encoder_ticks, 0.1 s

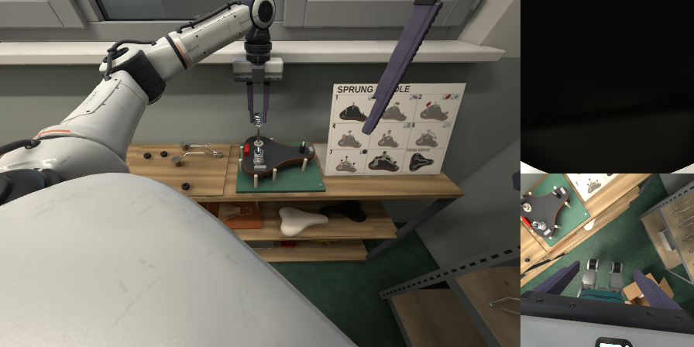R joints 139 7 -100 78 -42 98 -110, 373 10 352, 0 0 -100, 0 -100 0, 128. L joints 97 55 -79 74 89 -108 62, 517 408 178, -1 0 -100, 68 -74 -1, 30. Torso joints 278. Base. Camera 130 53 467, 51 46 -73, 67 -75 0
3626,2132,916,2932,1565,3167,792,128,3147,2673,1153,2887,3065,821,2749,30,278,0,0,2048

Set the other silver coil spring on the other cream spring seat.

3626,2133,916,2933,1565,3167,792,128,3085,2688,1149,2907,3046,889,2748,0,278,0,0,2048
